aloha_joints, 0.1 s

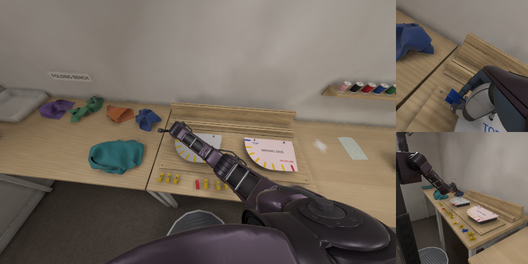R joints 36 2 -44 67 -2 -62 69, 594 22 52, 10 25 -96, 95 -33 1, 5, tips 14 27 104, 13 51 105, 6 37 53, -8 35 47, -18 35 43. Torso joints 768. Base. Head -12 53. Camera 124 -16 672, 58 -12 -80, -21 -98 0
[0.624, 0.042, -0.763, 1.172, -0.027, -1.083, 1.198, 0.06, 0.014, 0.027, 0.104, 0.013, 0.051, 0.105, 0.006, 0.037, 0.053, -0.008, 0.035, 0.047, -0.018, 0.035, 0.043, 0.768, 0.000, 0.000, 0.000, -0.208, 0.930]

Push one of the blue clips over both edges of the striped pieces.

[0.616, 0.055, -0.759, 1.193, -0.022, -1.090, 1.192, 0.00, 0.015, 0.039, 0.100, 0.015, 0.040, 0.101, 0.006, 0.037, 0.053, -0.008, 0.035, 0.047, -0.018, 0.035, 0.043, 0.768, 0.000, 0.000, 0.000, -0.206, 0.930]
